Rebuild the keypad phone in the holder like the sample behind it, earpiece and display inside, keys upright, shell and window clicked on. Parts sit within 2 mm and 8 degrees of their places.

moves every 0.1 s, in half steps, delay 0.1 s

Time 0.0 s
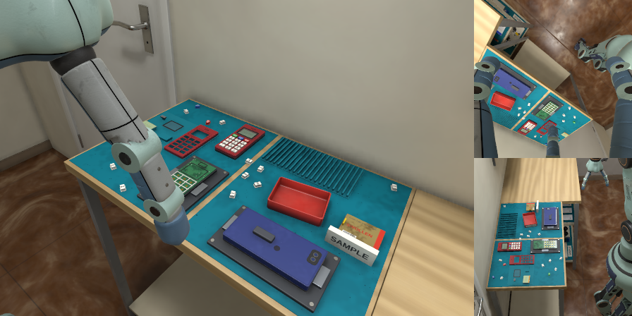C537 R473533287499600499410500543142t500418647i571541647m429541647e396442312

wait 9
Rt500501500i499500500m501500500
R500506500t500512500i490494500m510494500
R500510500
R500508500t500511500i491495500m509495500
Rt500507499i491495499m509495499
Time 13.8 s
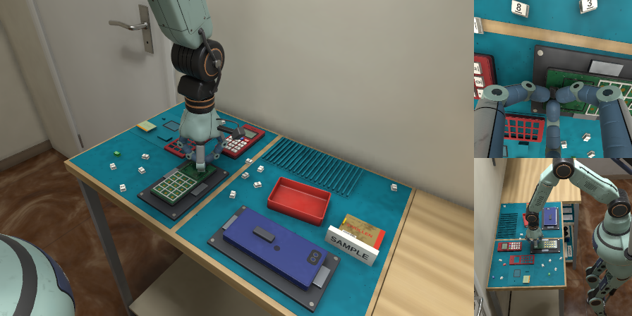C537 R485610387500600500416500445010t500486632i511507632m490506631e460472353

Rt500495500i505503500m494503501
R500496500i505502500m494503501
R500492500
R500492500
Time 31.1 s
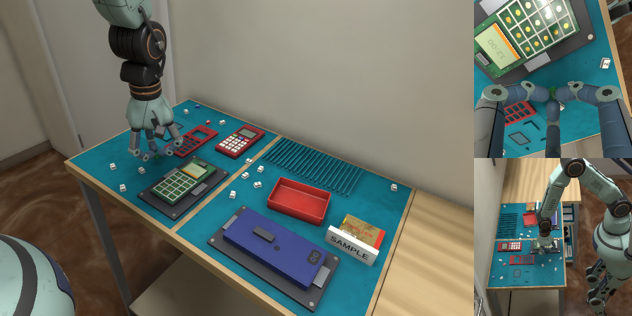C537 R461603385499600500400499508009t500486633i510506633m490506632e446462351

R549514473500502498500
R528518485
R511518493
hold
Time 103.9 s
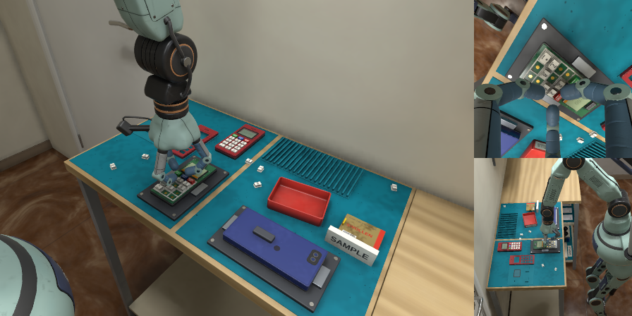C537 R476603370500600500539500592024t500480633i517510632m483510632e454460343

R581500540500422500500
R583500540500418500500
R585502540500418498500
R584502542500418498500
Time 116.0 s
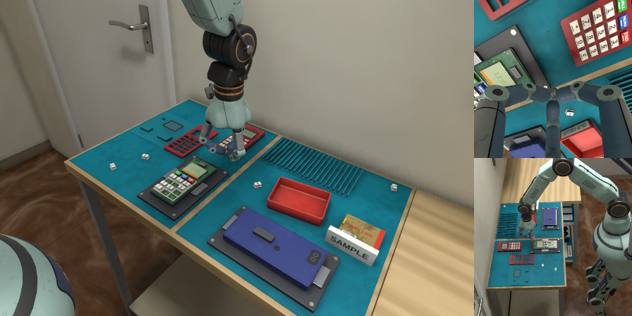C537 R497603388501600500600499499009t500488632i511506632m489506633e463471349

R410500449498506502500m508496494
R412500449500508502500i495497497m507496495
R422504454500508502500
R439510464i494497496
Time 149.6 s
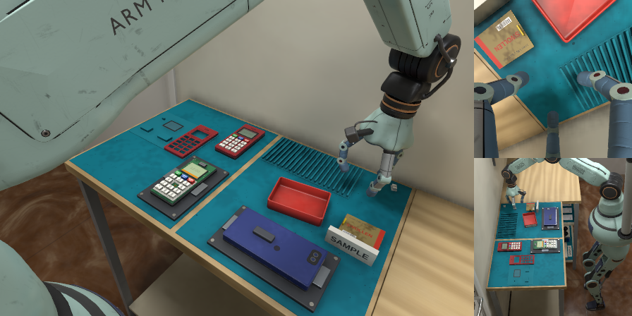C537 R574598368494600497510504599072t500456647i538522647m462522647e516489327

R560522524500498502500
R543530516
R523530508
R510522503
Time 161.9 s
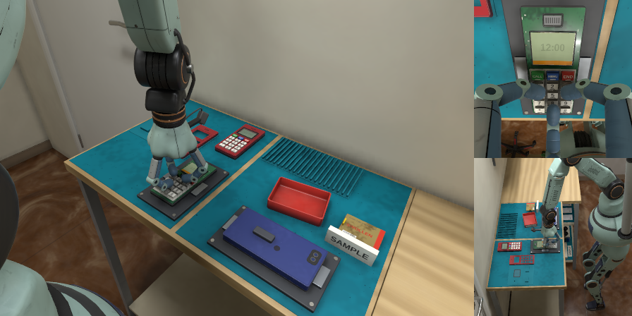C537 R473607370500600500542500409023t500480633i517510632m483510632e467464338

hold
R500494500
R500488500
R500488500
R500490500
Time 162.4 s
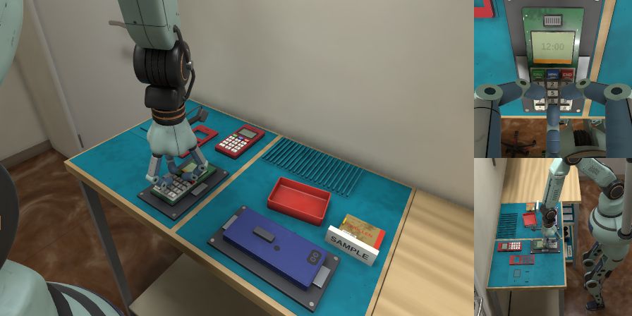C537 R473606370500600500542500409024t500480633i517510632m483510632e467463337

hold
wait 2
Rt500497502i502501502m498501502
Rt500484511i513508511m486508511
Rt500466516i533519517m467519517
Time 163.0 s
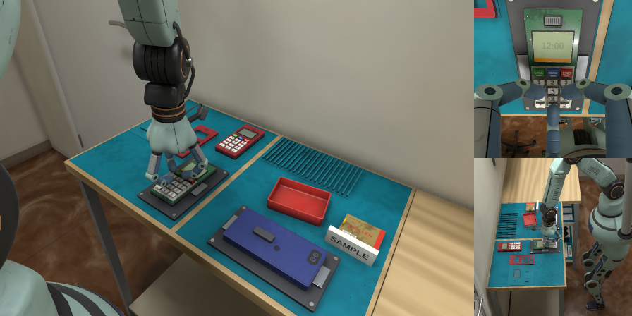C537 R473605370500600500542500409024t500480633i518510632m483510633e467463336

Rt500447512i546527512m453527512
Rt500457505i542524504m458524504
Rt500470498
Rm489506497
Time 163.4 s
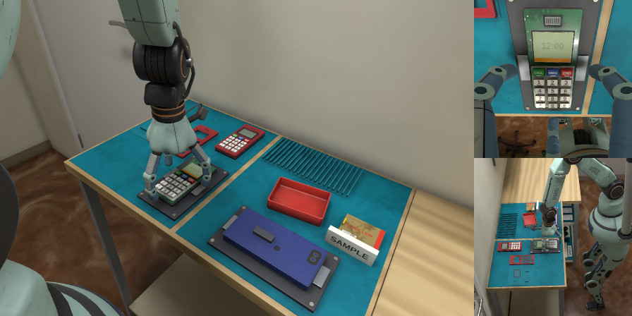C537 R473605370500600500542500409122t500431649i560534649m440535649e467463336

hold
hold
R500490500
R500482500t500505500i495497500m505497500
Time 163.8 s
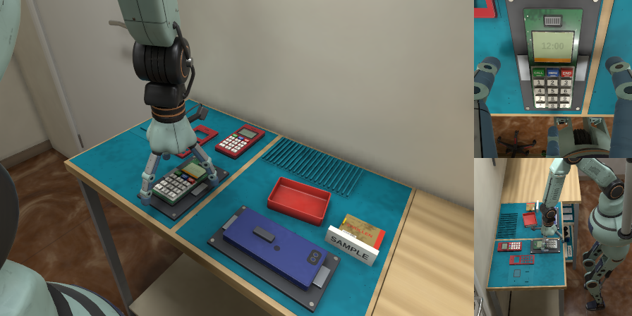C537 R473605370500600500542500409142t500418647i571541647m429541647e467463336

R500476504500494500500t500513500i490494500m510494500
R499476510500486500500m510494500
R498484520500474500500t500510499i491495499m509494499
R499494530500460500500t500506500i491495500m510494500
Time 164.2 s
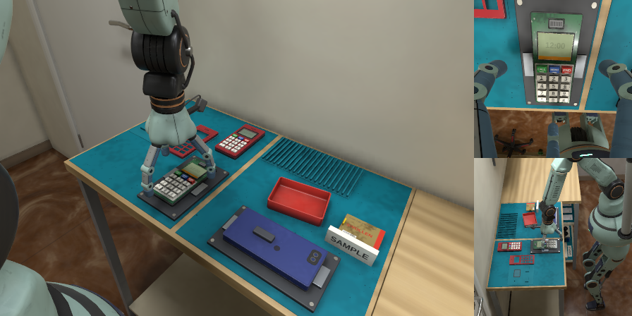C537 R473600370500600500547500412127t500429647i562535647m438536647e466460333

R499498536500450500500t500505500i491495500m510494500
R498500540500444500500t500505500i490495500m511494500
R498500540500444500500t500506500i491495500m510494500
R498500540500442498500t500507500i490495500m510494500
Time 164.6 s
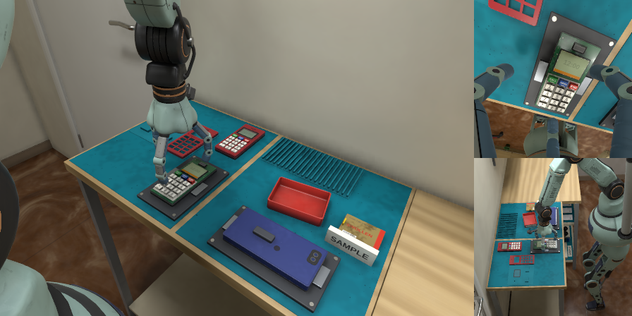C537 R473599378500600500575500433105t500436647i552530647m449529647e465462336

R498500540500442498500t500508500i490494500m504498500
R496502540500444500500t500509500i496498500m504498500
R496500540502444500500t500509500i496497500m504498500
R498500540502442500500t500509500
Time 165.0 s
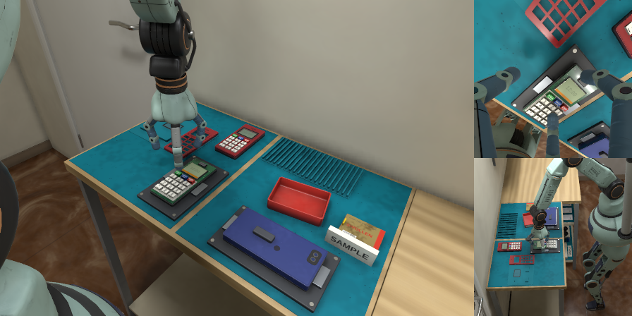C537 R472599387501600500596499471085t500445647i541524647m457525647e465465340

R498500540500444500500t500499500i496497500m504498500
R498502538500444500500t500503500i491495499m509495499
R498500540500442500500i498499500m502499500
R498500540500442500500t500509499i494497499m506496499
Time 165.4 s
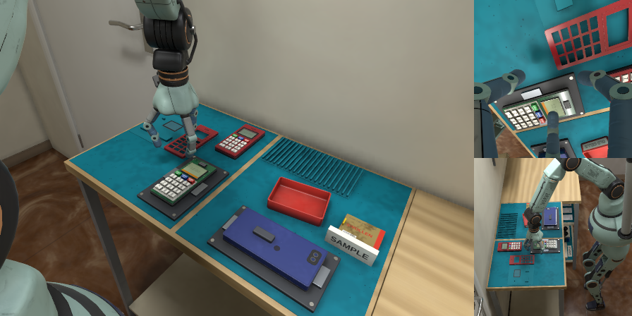C537 R472599395500600500599500514075t500450647i538521647m462522647e464469343

R496500540502442500500t500503500i504502500m496502500
R496500540502444500500
R498502538500444500500
R498504538500446500500t500499500
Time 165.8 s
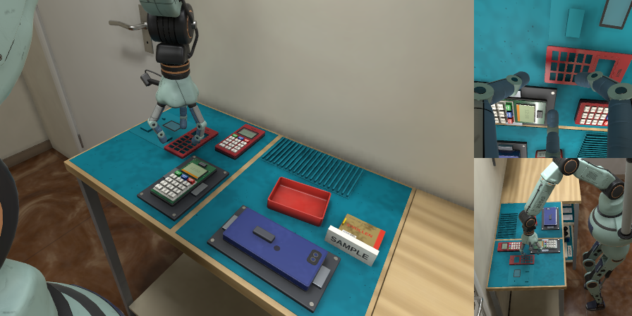C537 R471599404500600500583500555070t500456647i537521646m463521646e464473347

R499514530502458500500i501501500
R500522520502470500500
R501526510500484500500
R500522504
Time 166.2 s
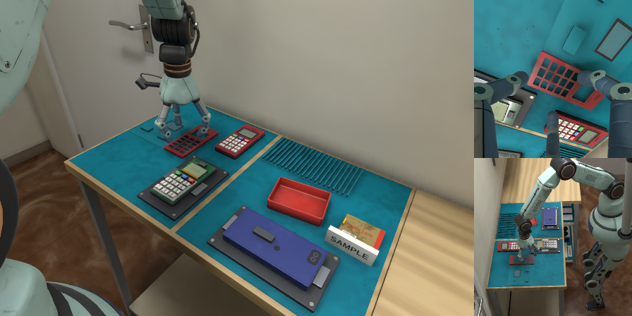C537 R471602411500600500561500579073t500455647i539522646m461522646e464478351

hold
R500502500
hold
hold
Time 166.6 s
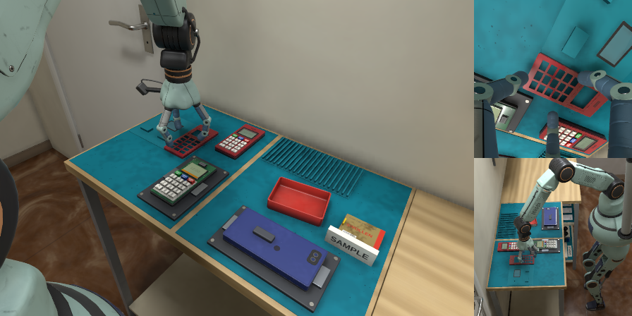C537 R471605411500600500559500581074t500455647i539522646m461522646e464480352

R500510500500498500500
R498520500
R498522500
R500518498500498498500
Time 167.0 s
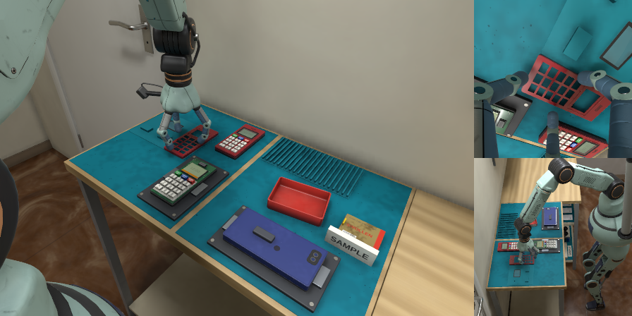C537 R471608411500600500559500581074t500455647i539522646m461522646e464481353

R500514498
R500510500
R500506500
hold
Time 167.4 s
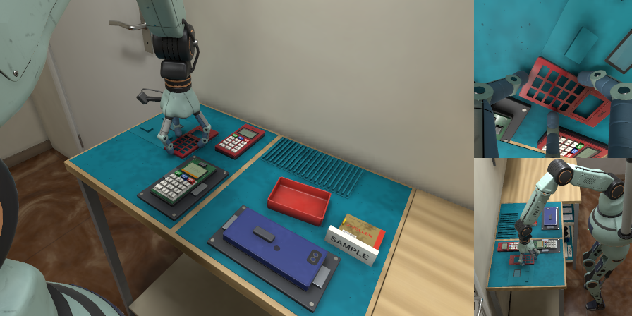C537 R471611411501600500558500582074t500455647i539522646m461522646e464483355

hold
Rt500505500i496498500m504498500
hold
Rt500505500i499500500
Rt500502500i496498500
Rt500505499i493496499m507496499
Ri492495499
Rt500507499i492495499m508496499
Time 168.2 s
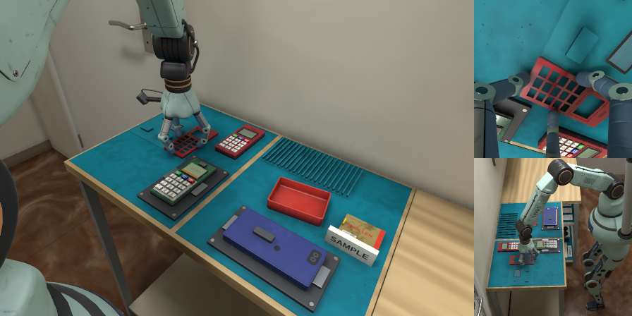C537 R471610411501600500558500582067t500459647i536521647m464520646e464483355

R500500500i492496499m508496499
R500498500t500507499i491495498m509495498
R500494500
R500490500
R500484500
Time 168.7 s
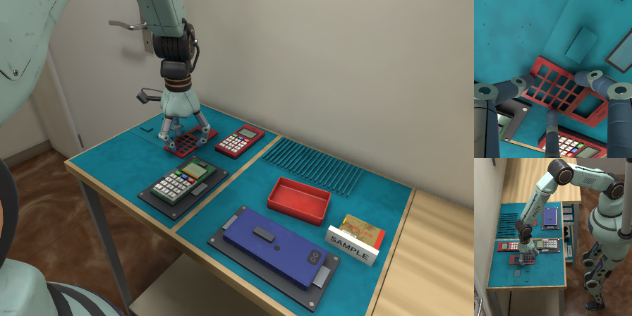C537 R471610411501600500558500582064t500463646i536519647m464519646e464483354

R500478500
R499470492
R500468478
R501472452
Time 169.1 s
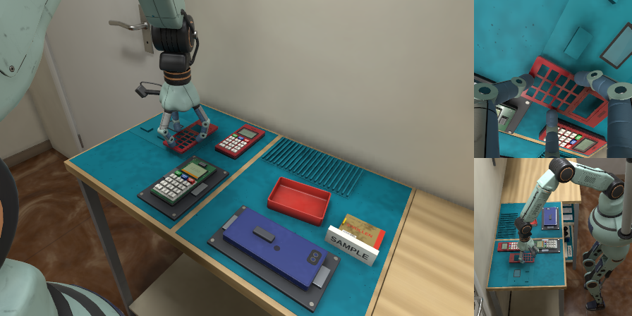C537 R471605410501600500558499582064t500463646i536519647m464519646e463479352

R503482426
R503492408
R504498398
R504498394
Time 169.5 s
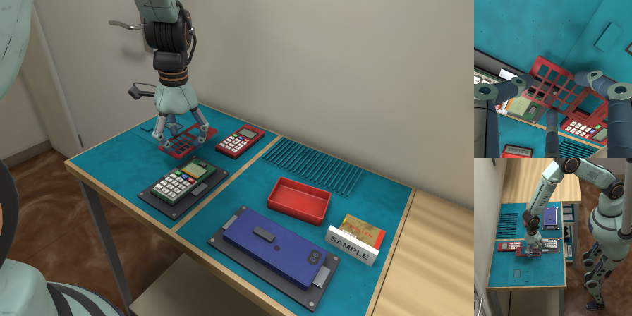C537 R471601396501600501558499582064t500463646i536519647m464519646e464469344

R502500398
R502502412
R502502434
R502506460
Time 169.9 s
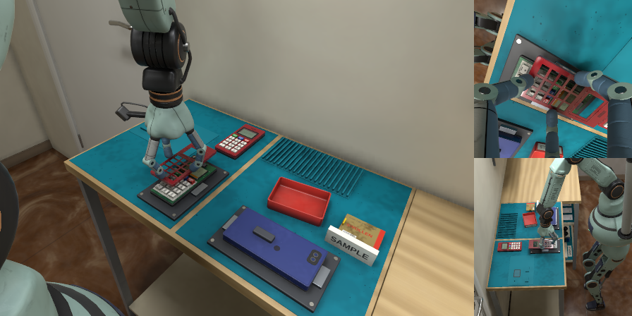C537 R472601374501600501558499582064t500463646i536519647m464519646e465461335

R500508482
R499506494
hold
hold
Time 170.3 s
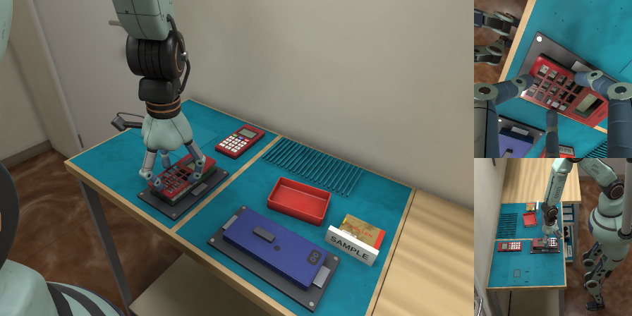C537 R472602368500600500558500582064t500463646i536519647m464519646e466460334

hold
R502506502500500502500
R504510502
R504510500498500502500
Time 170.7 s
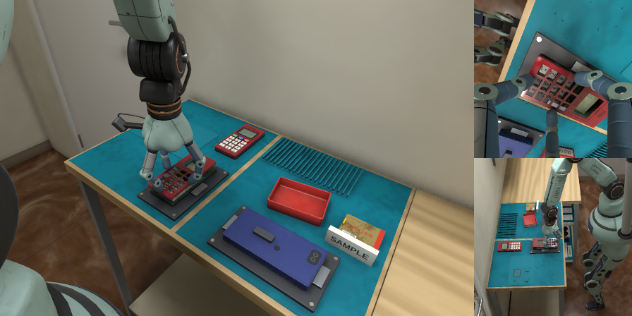C537 R472603368500600500558500582064t500463646i536519647m464519646e466461335

R502506500
R500504500
R500506500
R500506500
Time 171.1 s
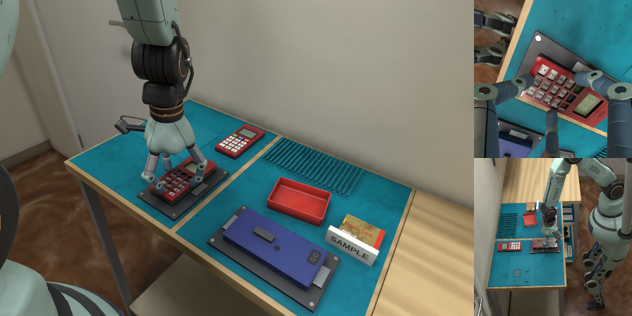C537 R472605368499600499558501582064t500463646i536519647m464519646e467462336

R500504500
R500504500
R500506500
hold
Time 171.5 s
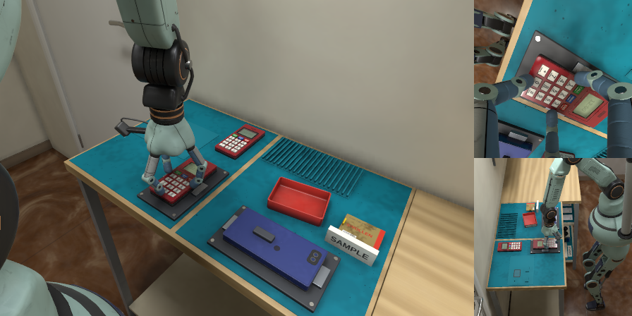C537 R472606368499600499558501582064t500463646i536519647m464519646e467463337

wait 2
Rt500501500i493498499m507498499
Rt500497500i498501500m502501500
Rt500494500i501503500m499503500
Rt500493500i502503500m498503500
Ri502503500m498504500
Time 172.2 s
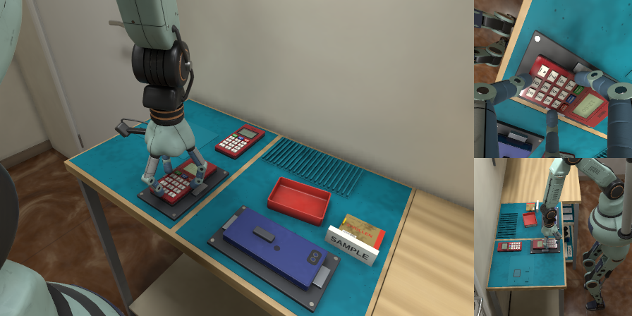C537 R472606368499600499558501582067t500459646i537520647m464520646e467463337

Ri502502500m498503500
Ri501501500m499501500
hold
R500494500
R502488502t500505500i496498500m504497500
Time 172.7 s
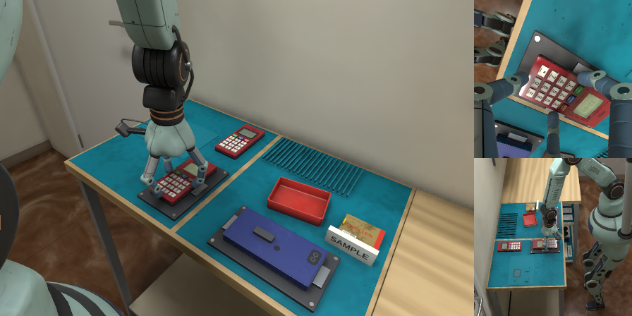C537 R472606368499600499558501582073t500456646i538522647m462522646e467463337

R505490507496500504500
R509494515491500507500i496498500
R512496521487500509500t500504500i496497500m504498500
R512496523485500509500t500504500i496497500m504498500
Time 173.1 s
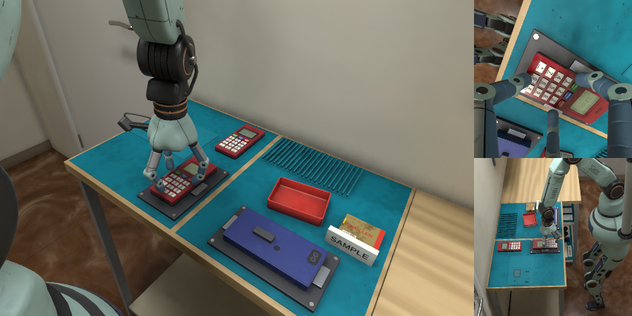C537 R473604370496600496558505582065t500460646i535521647m465520646e468463337

R510498519487500509500t500504500i496497500m504498500
R509502515491500507500t500509498i488493497m512493497
R505502509t500501500i498499500m502499500
Rt500511497i486492495m514492495
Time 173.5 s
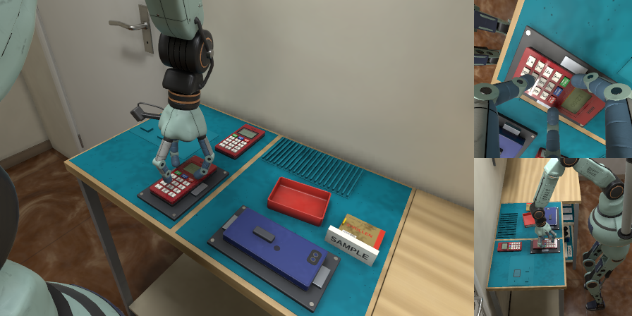C537 R475603374490599487557517581053t500465646i530517646m470517646e471467340

Rt500497501i504503501m496502501
hold
Rm492505503
R502504500
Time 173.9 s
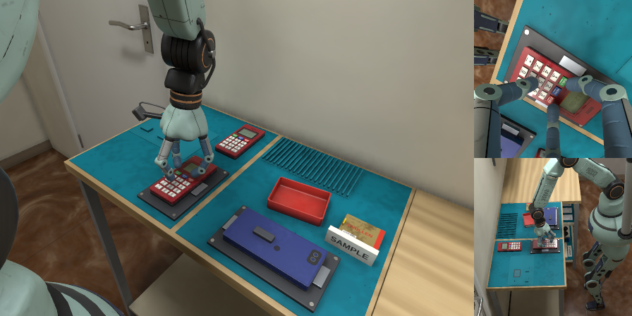C537 R475604374490599486557517580046t500468646i526515645m474515645e471467340

R502508498
R502510498
R500510498
R500514500
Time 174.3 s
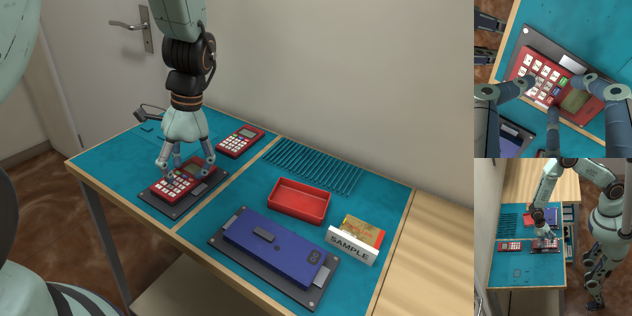C537 R476605374490599487557517580053t500465646i530517646m471517646e471468341

R498516498m498501501
R498520498i500502501m498502502
R498522498m498503502
Ri500503502m498504503
